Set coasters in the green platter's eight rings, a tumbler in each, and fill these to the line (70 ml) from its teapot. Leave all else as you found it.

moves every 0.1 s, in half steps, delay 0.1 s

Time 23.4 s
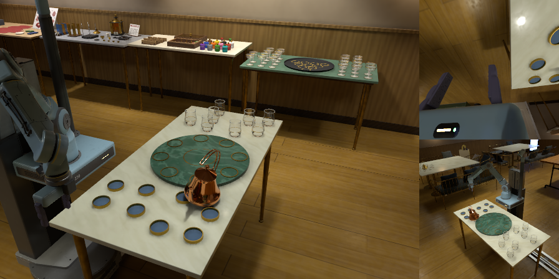C528 R392658446499600500539500592072e343568497

hold
B500505500
B500517500
B500532500
B500545500
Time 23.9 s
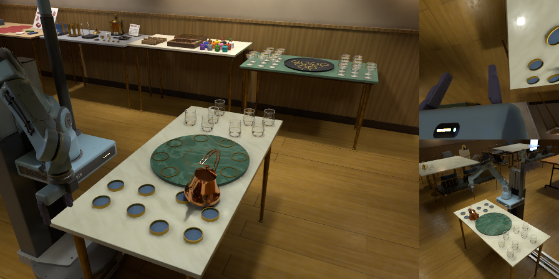C528 R394658452499600501540500592072e345568503

B500551501
B500550501
B500543500
B500531500
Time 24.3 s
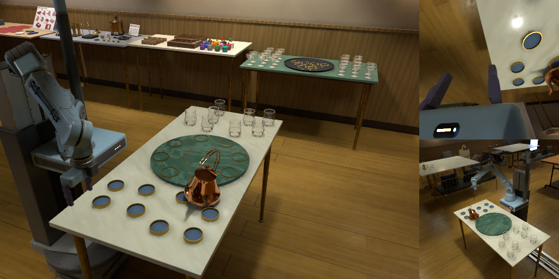C528 R402658469499600500539500592072e352568518

B500514500
hold
hold
hold
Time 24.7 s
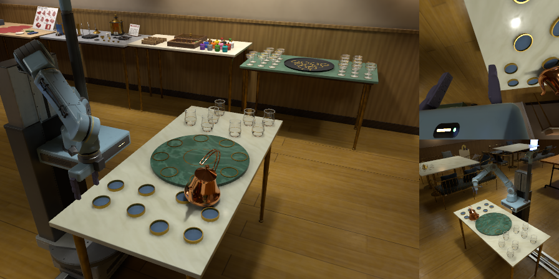C528 R404658474499600500539500592072e355568526

hold
hold
R498516518500506500500
R497534539500514500500
R497552557500522500500
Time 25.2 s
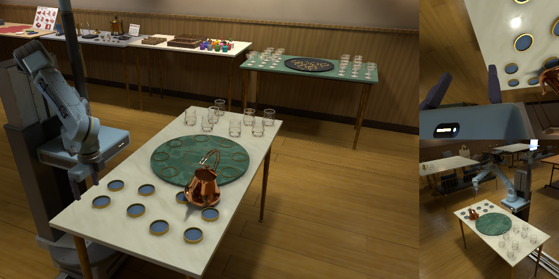C528 R404659476499600500541500591072e355567526

R494566569500526500500
R493572575500528500500
R493574577500530500500
R495574577500528500500
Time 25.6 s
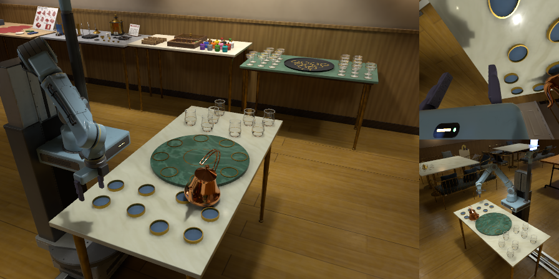C528 R403672490500600500557500582072e358566528

R495574577500528500500
R493570575500528500500
R495566571500526500500
R495552555500520498500
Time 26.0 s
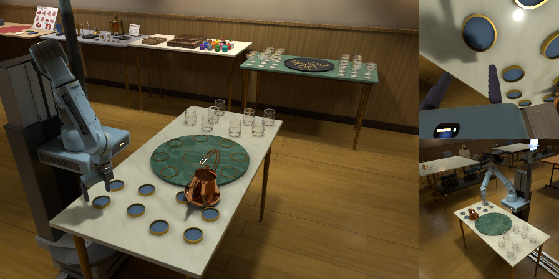C528 R402688506500600500573500568072e368567529

R496536537500514500500
R498516516500508500500
R500504504
R500500500
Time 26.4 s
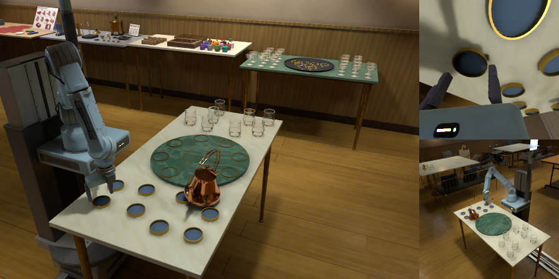C528 R401697515500600500580500560072e377569530

hold
R500502500
R498514496
R495526495
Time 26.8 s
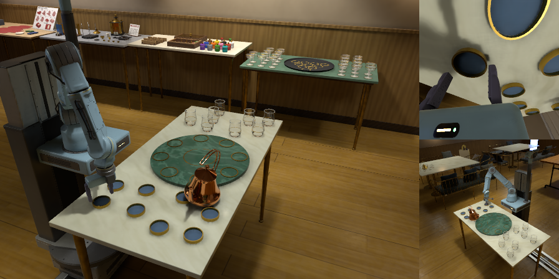C528 R401697515500600500580500560072e378569530

R498530496
R498526498
hold
R500504500
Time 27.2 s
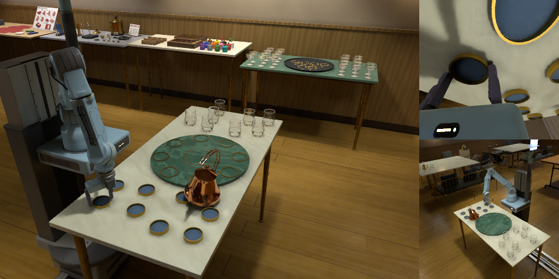C528 R401702514500600500580500560072e382573527

hold
R500500500500500500490
hold
R500500500
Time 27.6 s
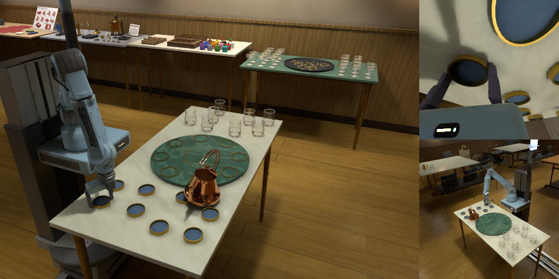C528 R401703514500600500580500560072e382573527

R500500500500500500492
hold
hold
R500500500500500500504
hold
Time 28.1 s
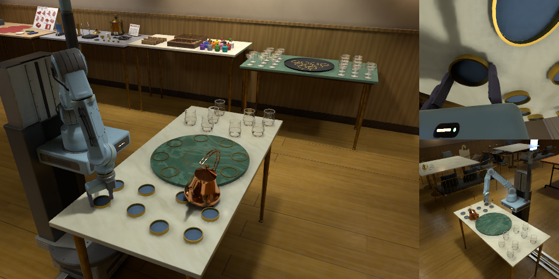C528 R400703514500600500580500560066e382573527

R502488502
R505468507e473478511
R515454526
R531450553
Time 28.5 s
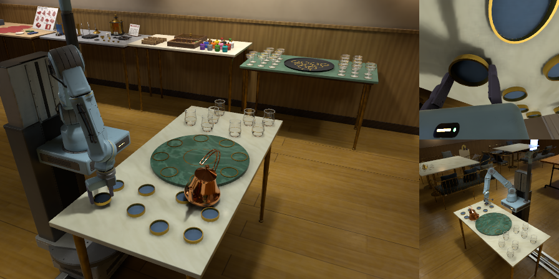C528 R401698516500600500580500560066e380571528

R543460575
R549472587
R551482590
R551486590
